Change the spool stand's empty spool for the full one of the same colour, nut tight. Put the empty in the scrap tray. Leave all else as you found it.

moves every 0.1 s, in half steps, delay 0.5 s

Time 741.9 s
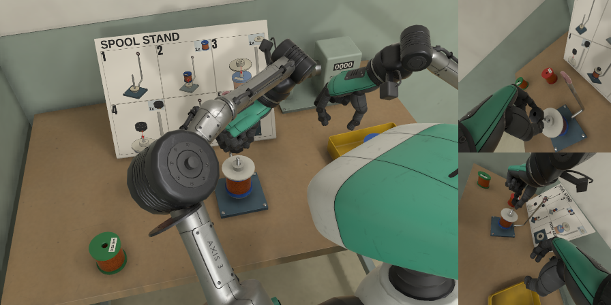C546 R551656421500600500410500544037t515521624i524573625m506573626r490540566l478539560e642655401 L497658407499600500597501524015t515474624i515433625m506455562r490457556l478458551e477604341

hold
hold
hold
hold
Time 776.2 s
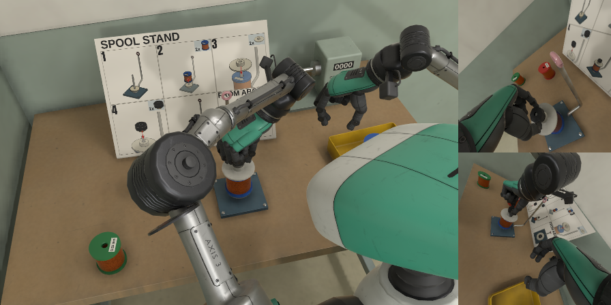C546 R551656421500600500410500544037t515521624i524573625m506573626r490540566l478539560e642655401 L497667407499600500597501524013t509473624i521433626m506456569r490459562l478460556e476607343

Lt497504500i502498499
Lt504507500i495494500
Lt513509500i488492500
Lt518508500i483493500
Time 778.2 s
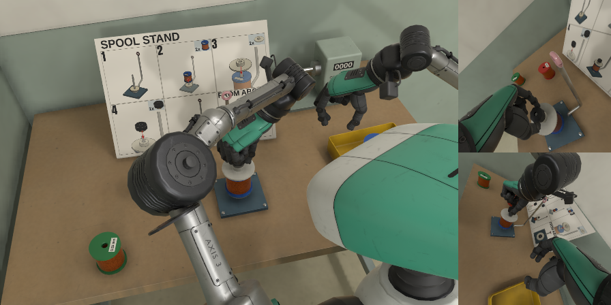C546 R551656421500600500410500544037t515521624i524573625m506573626r490540566l478539560e642655401 L497667407499600500597501524011t506471624i525434626m506456569r490459562l478460556e476607343

Lt502505500i499496499
Lt510509500i491492500
Lt516509500i484492500
Lt516506500i484495500
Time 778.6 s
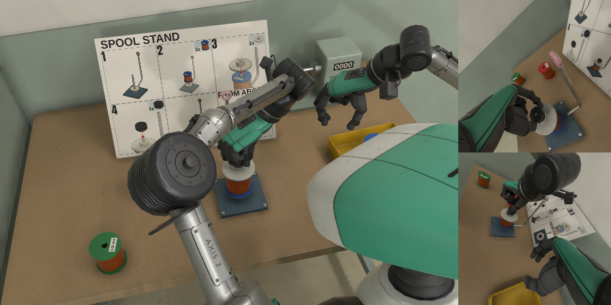C546 R551656421500600500410500544037t515521624i524573625m506573626r490540566l478539560e642655401 L497667407499600500597501524006t499467624i531438626m506456569r490459562l478460556e476607343

Lt511499499i491502499
Lt505491499i498510499
Lt501485497i501515497
Lt498486497i502515497
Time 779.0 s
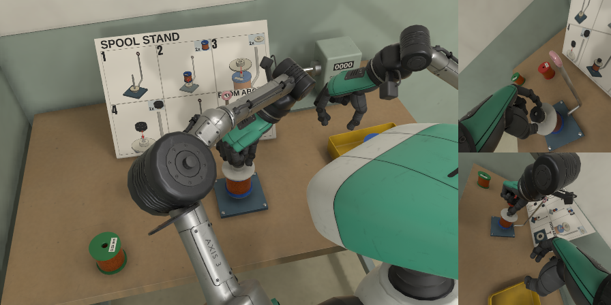C546 R551656421500600500410500544037t515521624i524573625m506573626r490540566l478539560e642655401 L497667407499600500597501524015t504474624i527432626m506456569r490459562l478460556e476607343

Lt497487497i502515496
Lt497486497i504515496
Lt496485497
Lt495484497i505516496
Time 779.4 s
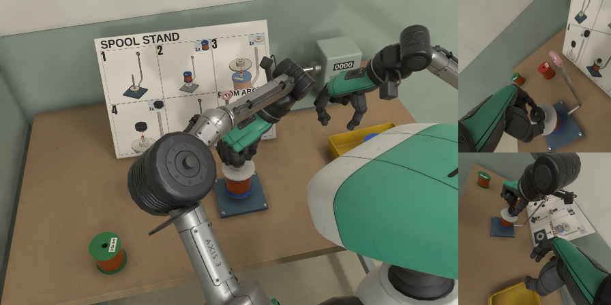C546 R551656421500600500410500544037t515521624i524573625m506573626r490540566l478539560e642655401 L497667407499600500597501524016t517475624i515432625m506456569r490459562l478460556e476607343

Lt496483497i505517496
Lt496482497i504517496
Lt499482497i502518495
Lt501482497
Lt496497500i503505500
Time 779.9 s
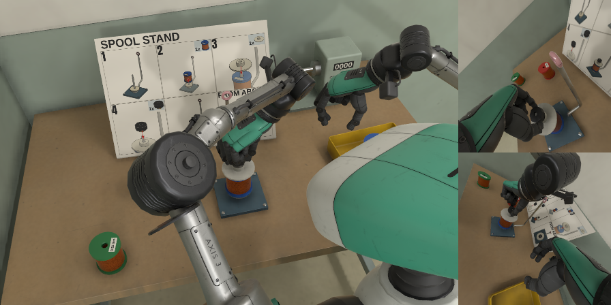C546 R551656421500600500410500544037t515521624i524573625m506573626r490540566l478539560e642655401 L497667407499600500597501524015t513474624i518432626m506456569r490459562l478460556e476607343

Lt496500500i504502500
Lt495502500i504500500
Lt499504500i501497499
Lt506507500i494493499
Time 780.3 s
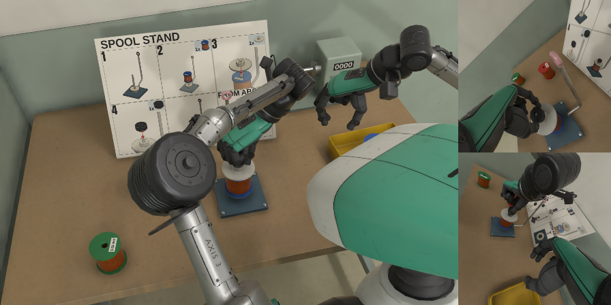C546 R551656421500600500410500544037t515521624i524573625m506573626r490540566l478539560e642655401 L497667407499600500597501524009t503469624i527436626m506456569r490459562l478460556e476607343

Lt514509500i486492500
Lt518507500i483494500
Lt513502500i488499500
Lt507494499i495506499
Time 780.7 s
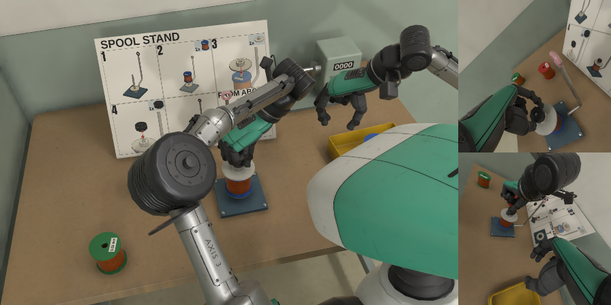C546 R551656421500600500410500544037t515521624i524573625m506573626r490540566l478539560e642655401 L497667407499600500597501524006t498468624i533438626m506456569r490459562l478460556e476607343

Lt502487498i500513498
Lt501485497i502516497
Lt497487497
Li503515496
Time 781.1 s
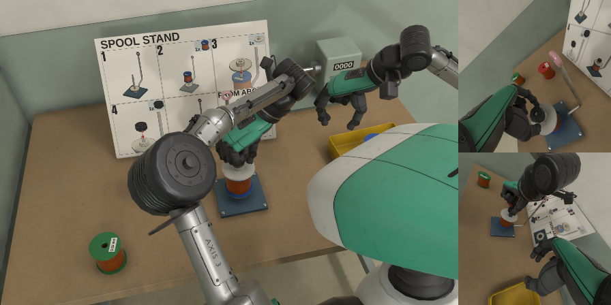C546 R551656421500600500410500544037t515521624i524573625m506573626r490540566l478539560e642655401 L497667407499600500597501524019t510477624i520430626m506456569r490459562l478460556e476607343

Lt496486497i504515496
Lt496485497i505515496
Lt495484497i505516496
Lt496482497i504517496
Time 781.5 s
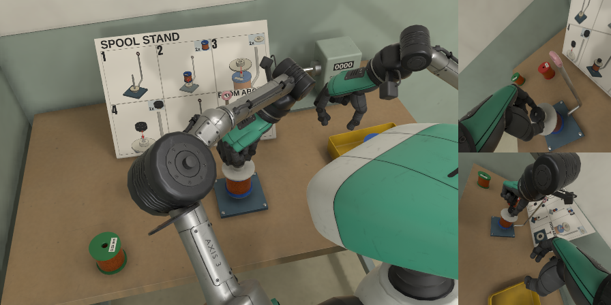C546 R551656421500600500410500544037t515521624i524573625m506573626r490540566l478539560e642655401 L497667407499600500597501524015t516474624i515432626m506456569r490459562l478460556e476607343

Lt497482497i502517496
Lt500482497i501518495
Lt502483497
Lt496498500i503503499
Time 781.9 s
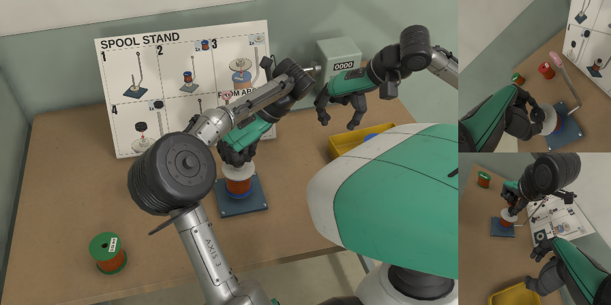C546 R551656421500600500410500544037t515521624i524573625m506573626r490540566l478539560e642655401 L497667407499600500597501524014t511473624i520433626m506456569r490459562l478460556e476607343

Lt495502500i503499500
Lt497503500i502498500
Lt503506500i497495500
Lt511509500i489492500
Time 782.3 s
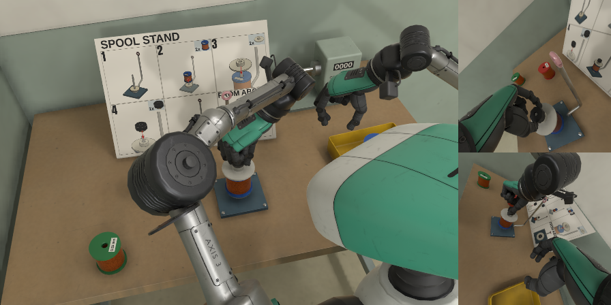C546 R551656421500600500410500544037t515521624i524573625m506573626r490540566l478539560e642655401 L497667407499600500597501524006t502468624i530438626m506456569r490459562l478460556e476607343

Lt517508500i484492500
Lt516504500i486497500
Lt509498499i492503499
Lt503490498i498511498
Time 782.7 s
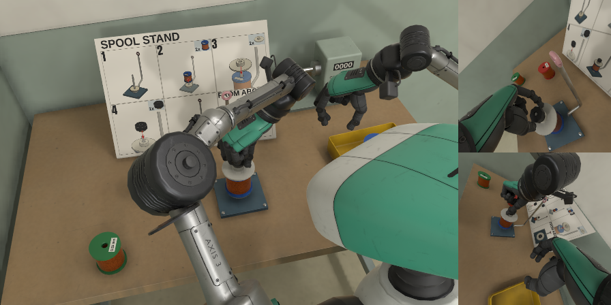C546 R551656421500600500410500544037t515521624i524573625m506573626r490540566l478539560e642655401 L497667407499600500597501524008t497469624i533437626m506456569r490459562l478460556e476607343

Lt501485497i501515497
Lt497486497i502515497
hold
Lt497486497i504515496
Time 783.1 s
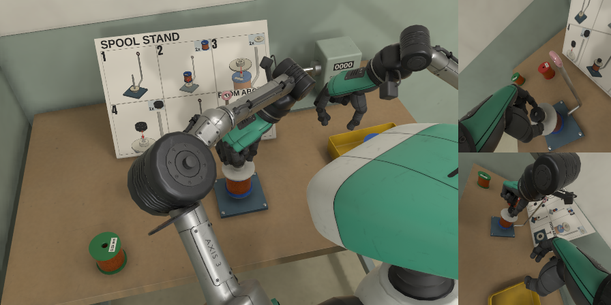C546 R551656421500600500410500544037t515521624i524573625m506573626r490540566l478539560e642655401 L497667407499600500597501524019t516477624i516429626m506456569r490459562l478460556e476607343

L500500497t496485497i505515496
Lt495484497i505516496
Lt496483497i505517496
Lt497482497i504517496
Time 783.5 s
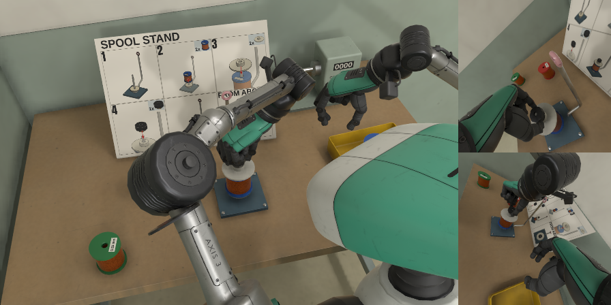C546 R551656421500600500410500544037t515521624i524573625m506573626r490540566l478539560e642655401 L497667407499600500597501524015t516474624i515432626m506456569r490459562l478460556e476607343

Lt499482497i502518495
Lt501482497i499517495
Lt496497500i502504500
Lt495501500i503501500
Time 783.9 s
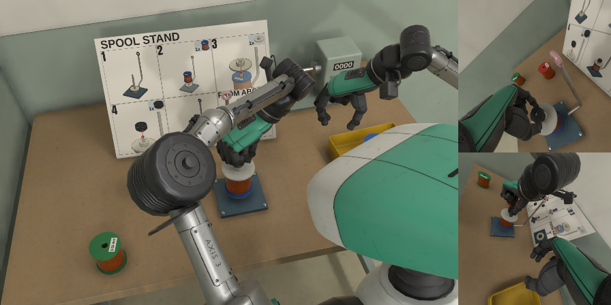C546 R551656421500600500410500544037t515521624i524573625m506573626r490540566l478539560e642655401 L497667407499600500597501524013t510473624i521433626m506456569r490459562l478460556e476607343

Lt496502500i503499500
Lt500505500i499497499
Lt508508500i492493500
Lt515509500i485491500
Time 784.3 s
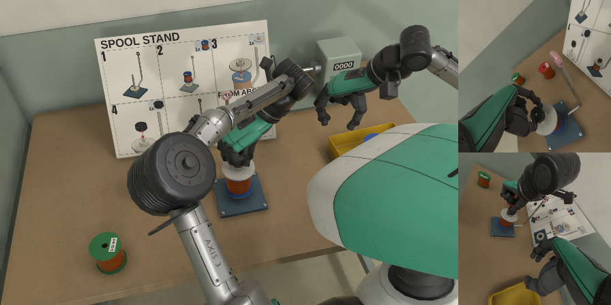C546 R551656421500600500410500544037t515521624i524573625m506573626r490540566l478539560e642655401 L497667407499600500597501524005t501467624i531438625m506456569r490459562l478460556e476607343

Lt517507500i483494500
Lt512501499i490500499
Lt506492499i497508499
L500500500t502486498i501514498
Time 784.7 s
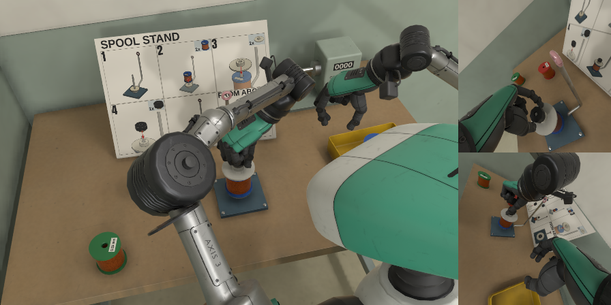C546 R551656421500600500410500544037t515521624i524573625m506573626r490540566l478539560e642655401 L497667407499600500597501524010t498470624i532436625m506456569r490459562l478460556e476607343

Lt501485497i502515497
Lt498486497i502515497
Lt497486497i503515496
Lt496486497i504515496
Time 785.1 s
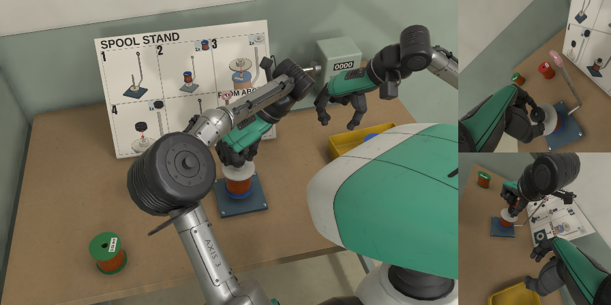C546 R551656421500600500410500544037t515521624i524573625m506573626r490540566l478539560e642655401 L497667407499600500597501524019t516477624i515430625m506456569r490459562l478460556e476607343

Lt495484497i505515496
Lt495483497i505516496
Lt497482497i504517496
Lt499482497i502518495
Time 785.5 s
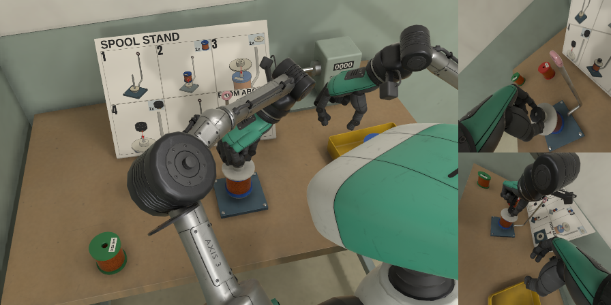C546 R551656421500600500410500544037t515521624i524573625m506573626r490540566l478539560e642655401 L497667407499600500597501524015t516474624i516433626m506456569r490459562l478460556e476607343

Lt500482497
Li497517495
Lt496499500i503502500
Lt495502500i504499500
